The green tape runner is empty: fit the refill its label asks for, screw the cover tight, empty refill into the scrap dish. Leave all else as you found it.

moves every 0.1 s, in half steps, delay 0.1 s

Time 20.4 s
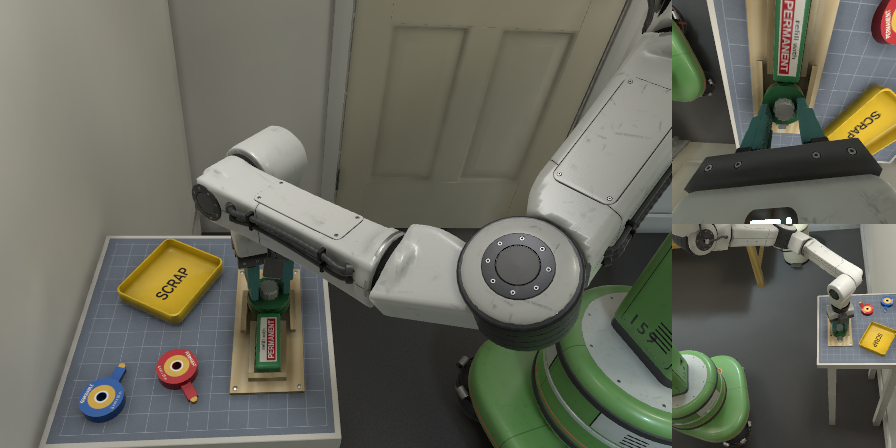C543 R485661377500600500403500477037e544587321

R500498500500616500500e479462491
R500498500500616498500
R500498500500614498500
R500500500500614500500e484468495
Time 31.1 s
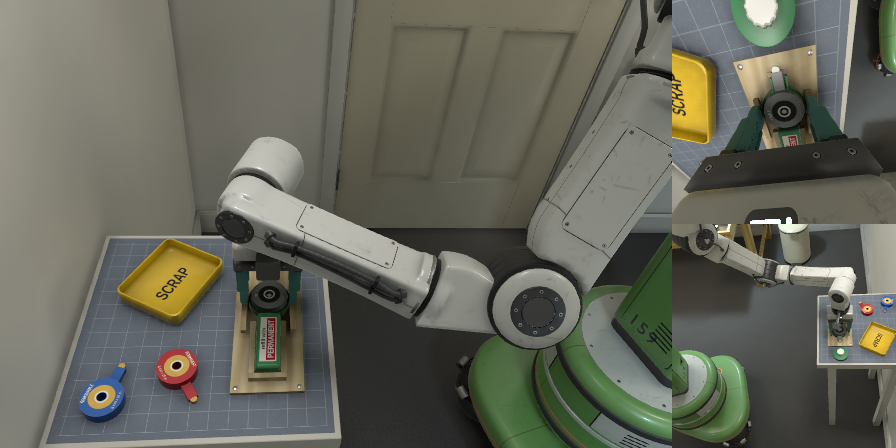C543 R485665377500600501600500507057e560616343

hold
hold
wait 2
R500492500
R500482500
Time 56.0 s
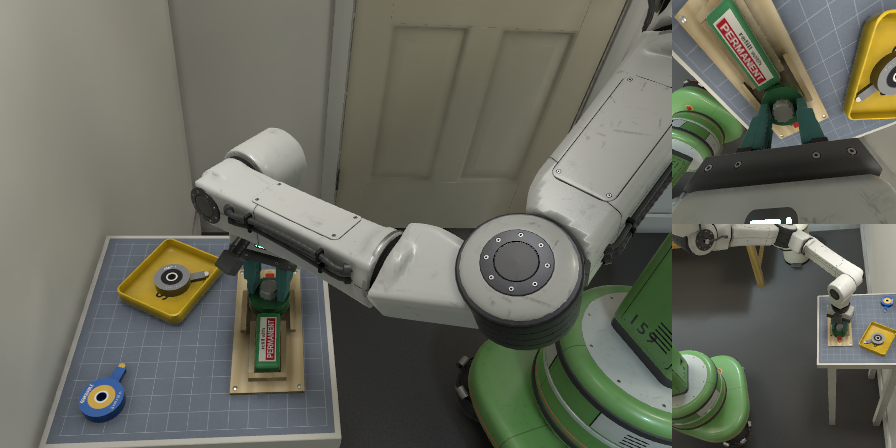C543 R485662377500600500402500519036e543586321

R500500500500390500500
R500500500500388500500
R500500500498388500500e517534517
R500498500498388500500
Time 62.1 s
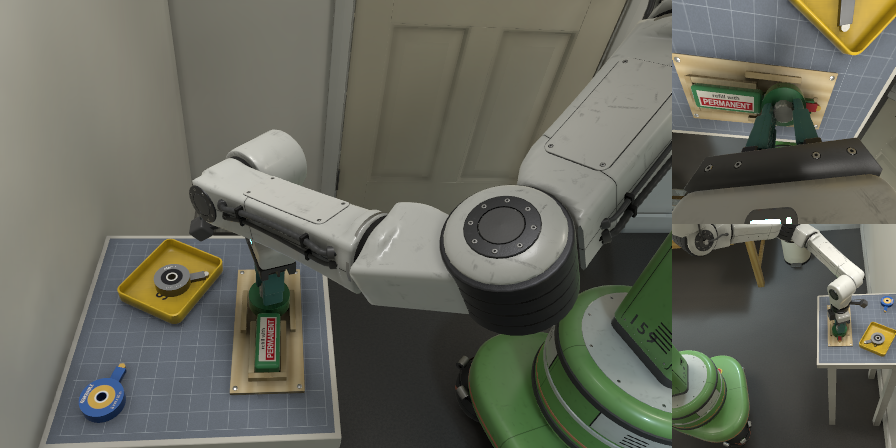C543 R485662377500600500472500596027e538577319

R500500502500612500500e484470499
R500500500502604500500
R500500500500568500500
R502500500500528500500
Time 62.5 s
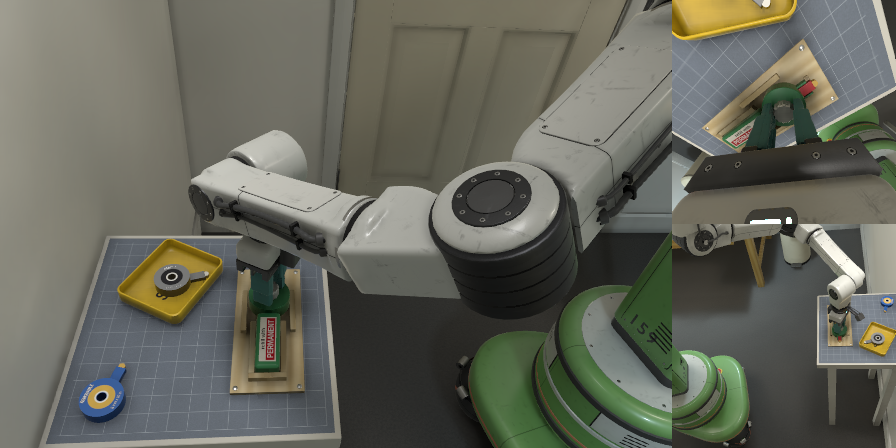C543 R485662377500600500547500588027e535572319

R500500500500510500500
hold
hold
R500498500500502500515
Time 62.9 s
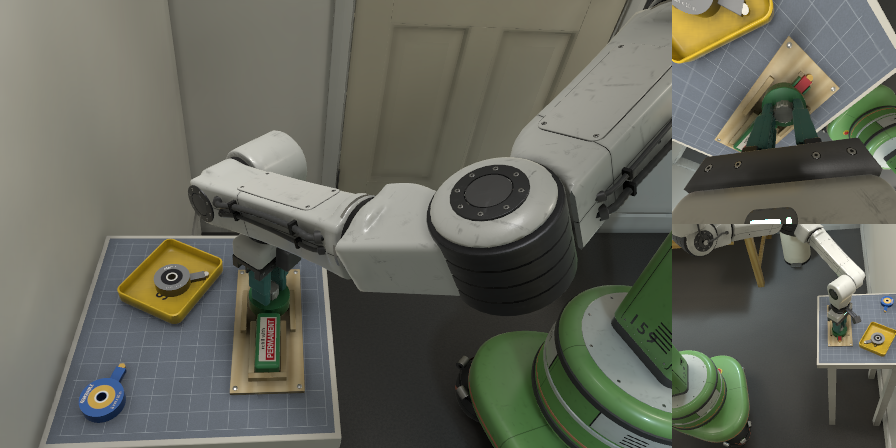C543 R485662377500600500557500582027e534571319

hold
hold
hold
hold
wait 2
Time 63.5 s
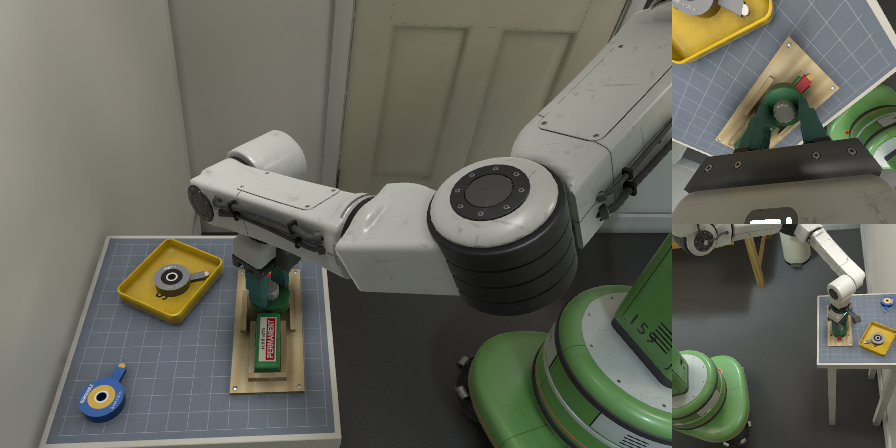C543 R485662377500600500558500582042e534571319

hold
R500494500500494500508
R500482500500484500500
R502466500500472500500
R502450500500464500500
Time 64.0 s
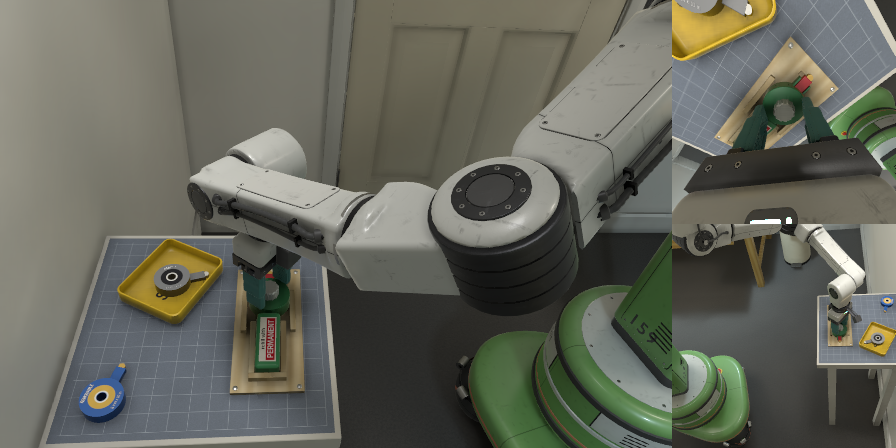C543 R485661377500600500554500584050e535571319

R500440500500460500500e499470488
R500434500500460500500
R500440502500460500500
R500452500500462500500
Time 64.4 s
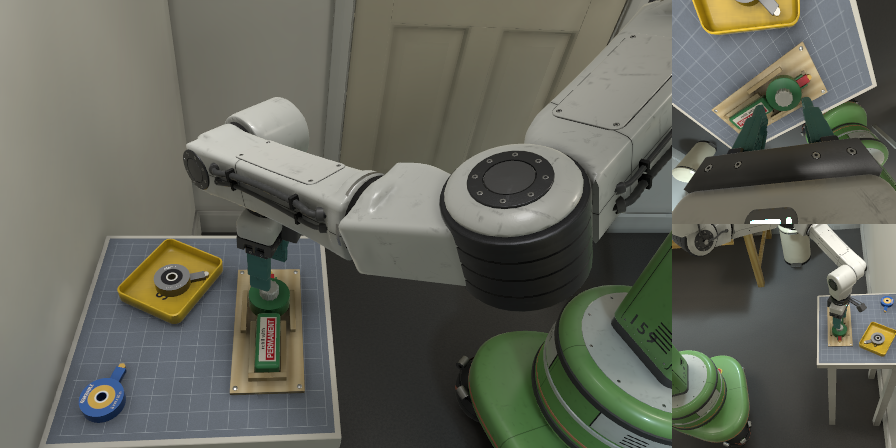C543 R485649377500600500529500596050e535565316

R500468500500470498500
R500480500500478498500
R500490500500486500500
hold
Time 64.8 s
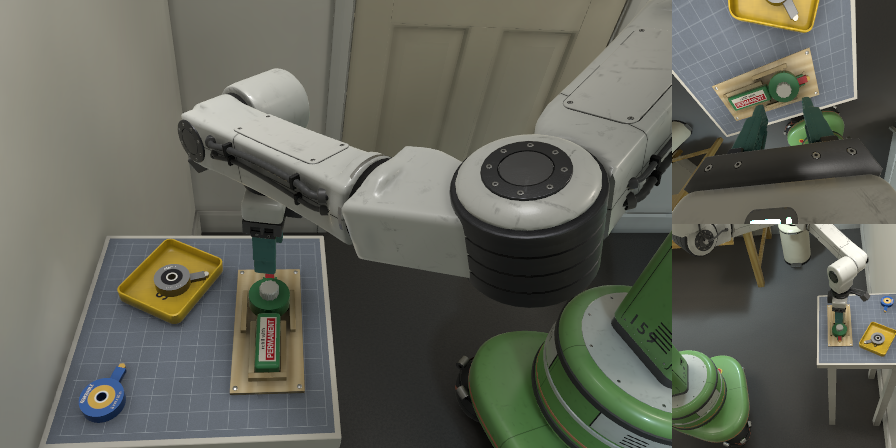C543 R485641377500600500507500600050e535563315

R500498500500498500500
hold
hold
R502500500
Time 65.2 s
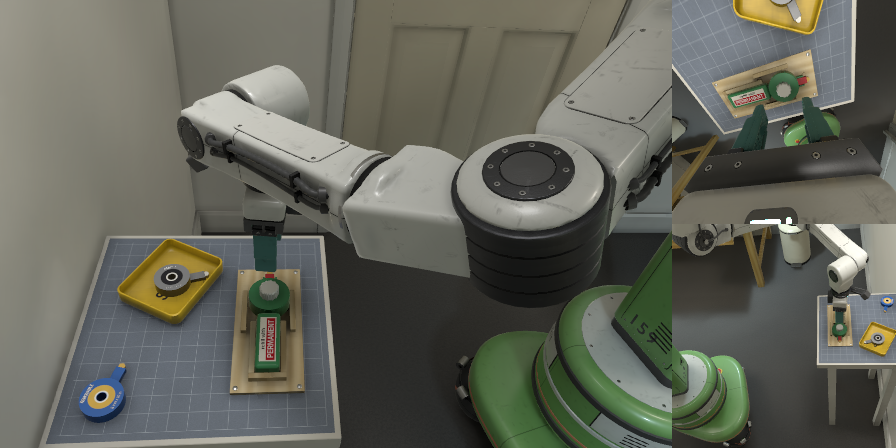C543 R485641377500600500503500600050e536563315

hold
hold
hold
hold
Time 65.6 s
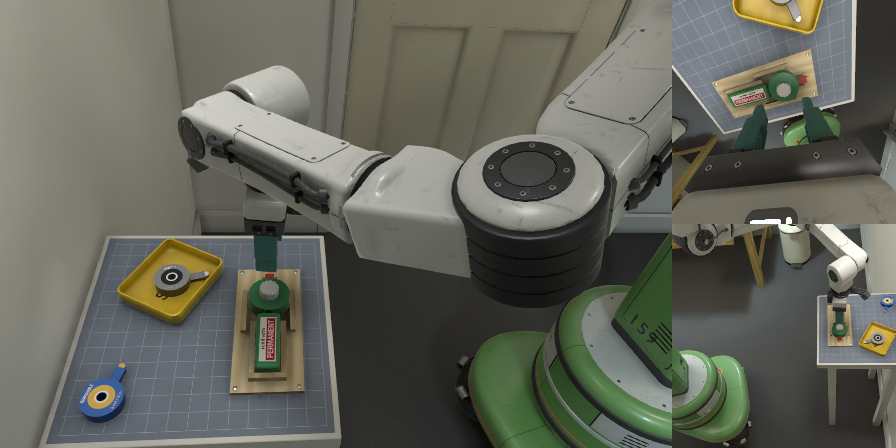C543 R485641377500600500504500600050e536563315

hold
hold
hold
hold
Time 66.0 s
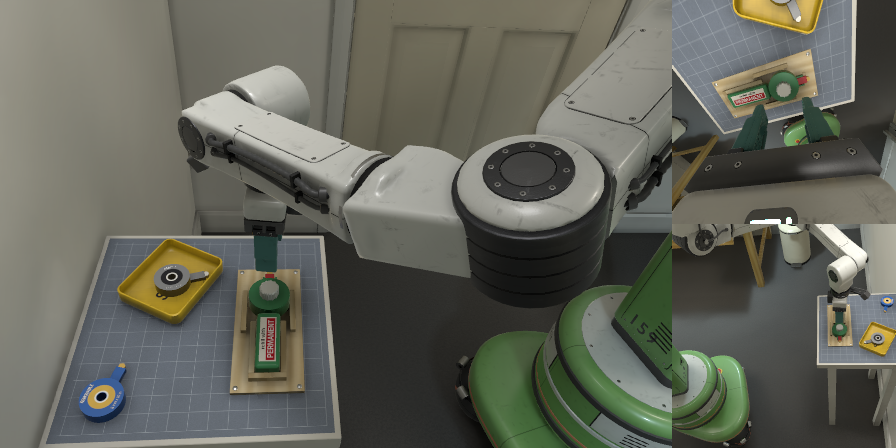C543 R485641377500600500504500600050e536563315

done
